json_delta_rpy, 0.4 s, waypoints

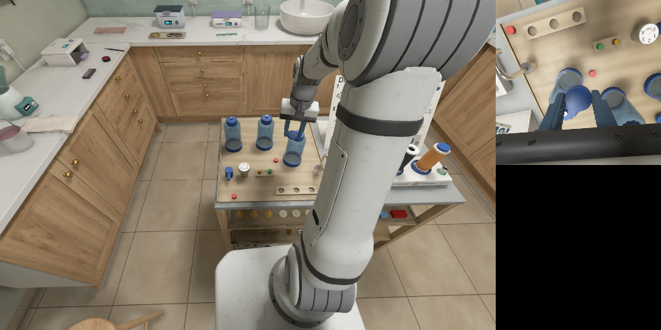R 505 -64 195, 0 1 -100, 26 97 1, 36. Base. Camera -2 143 703, 60 -6 -80, -10 -100 0

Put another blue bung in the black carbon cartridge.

{"arm": {"position": {"x": -28.5, "y": -144.8, "z": 15.3}, "rotation": {"roll": -0.4, "pitch": 0.2, "yaw": 0.0}, "grip": 0.25}}
